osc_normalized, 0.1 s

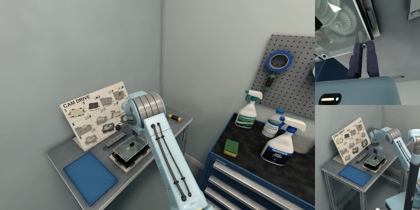R 674 42 73, 1 0 -100, 94 35 1, 10. Base. Camera 23 151 682, 79 -31 -53, -37 -93 0

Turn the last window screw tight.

[-0.006, -0.010, -0.006, -0.001, 0.002, -0.349, 1.00, 0.000, 0.000, 0.000]
